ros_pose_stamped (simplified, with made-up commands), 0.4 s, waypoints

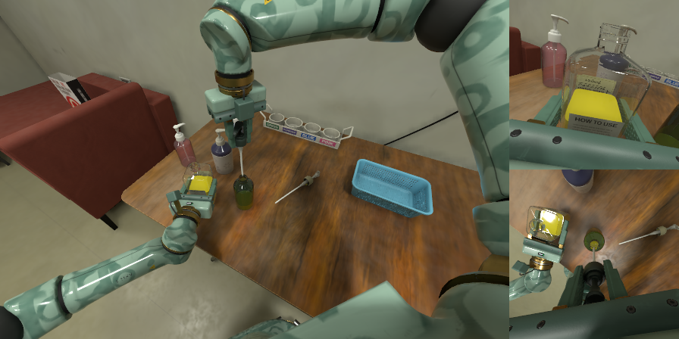R 505 -112 278, -1 0 -100, 15 -99 0, 29. L 575 6 81, 91 -40 -13, -41 -91 -2, 72. Base. Head -20 48. Camera 168 -27 555, 63 -23 -74, -34 -94 0
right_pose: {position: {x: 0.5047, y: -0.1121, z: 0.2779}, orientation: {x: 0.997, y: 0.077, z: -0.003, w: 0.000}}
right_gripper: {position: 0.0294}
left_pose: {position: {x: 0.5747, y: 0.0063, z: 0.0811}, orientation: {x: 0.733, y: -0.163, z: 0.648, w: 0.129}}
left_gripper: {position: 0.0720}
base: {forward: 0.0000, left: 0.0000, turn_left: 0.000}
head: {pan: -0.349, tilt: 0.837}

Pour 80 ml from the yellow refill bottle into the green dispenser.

right_pose: {position: {x: 0.4914, y: -0.1394, z: 0.2783}, orientation: {x: 0.997, y: 0.080, z: -0.003, w: 0.000}}
right_gripper: {position: 0.0242}
left_pose: {position: {x: 0.5728, y: 0.0033, z: 0.0884}, orientation: {x: 0.730, y: -0.176, z: 0.649, w: 0.121}}
left_gripper: {position: 0.0664}
base: {forward: 0.0000, left: -0.0001, turn_left: 0.000}
head: {pan: -0.347, tilt: 0.837}
